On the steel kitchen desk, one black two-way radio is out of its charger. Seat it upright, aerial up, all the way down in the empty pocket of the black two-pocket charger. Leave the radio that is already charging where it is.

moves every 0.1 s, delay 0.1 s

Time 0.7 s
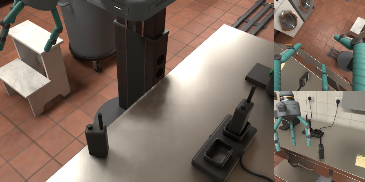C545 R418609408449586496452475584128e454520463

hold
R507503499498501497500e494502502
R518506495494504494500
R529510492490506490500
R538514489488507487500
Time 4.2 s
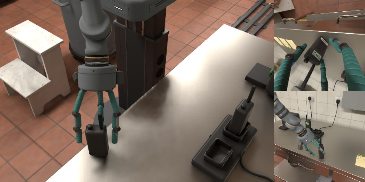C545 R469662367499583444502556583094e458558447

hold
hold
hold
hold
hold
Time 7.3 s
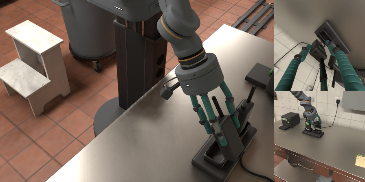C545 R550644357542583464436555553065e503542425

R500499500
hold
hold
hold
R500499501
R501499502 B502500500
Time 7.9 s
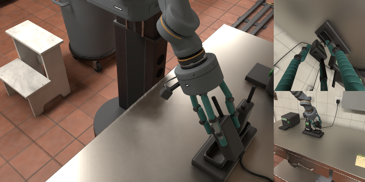C545 R550643357542583464436555553065e503542425

R502499502 B503500500
R503500503 B505500500
R504500505 B506500500
R505499506 B507500500
R505499507 B509500500
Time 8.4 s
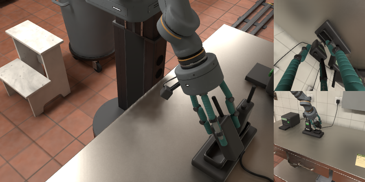C545 R550643357542583464436556553065e503542424

R506500508 B510500500
R506500508 B511500500
R507500509 B512500500
R508499511 B513500500
R509499511 B514500500
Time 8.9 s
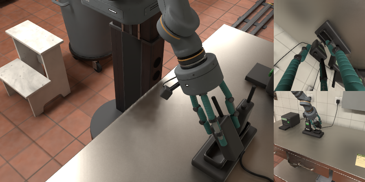C545 R550644357542583464436556553065e501540422

R509499511 B515500500
R509499512 B515500500
R510500513 B516500500
R510500513 B516500500
R510499512 B516500500
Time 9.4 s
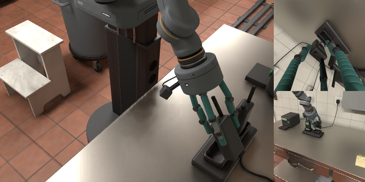C545 R550643358542583464436556553065e498539418

R510499512 B516501500
R510499513 B517501500
R510500513 B517499500
R509500513 B516499500
R508499513 B515501500
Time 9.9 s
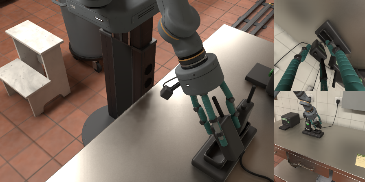C545 R550644357542583464436555553065e494538415

R510499512 B515501500
R510500510 B514500500
R508500511 B513500500
R507499510 B512500500
R507499509 B512500500
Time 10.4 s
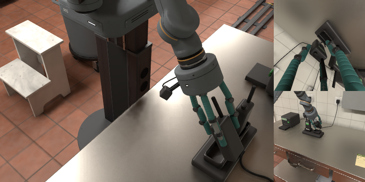C545 R550644357542583464436556553065e492538413

R507499508 B511500500
R506500507 B509500500
R505499507 B508500500
R504499506 B506500500
R503499504 B505500500
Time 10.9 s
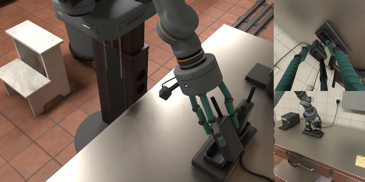C545 R550643357543583464436556553065e490538411

R502500502 B504500500
R501499501
hold
R501499501
hold
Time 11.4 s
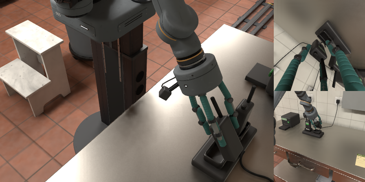C545 R550643357543583464436556553065e490538410

hold
hold
R500499497501500501500
R501499497502500502500
R503499500502500503500
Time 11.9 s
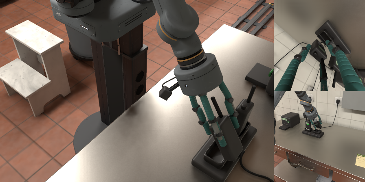C545 R550643356542584466436554554065e493536410

R505498501501500503500
R502497501501501503500
R499498503503501503500
R500498503505500505500
R499498500505500507500
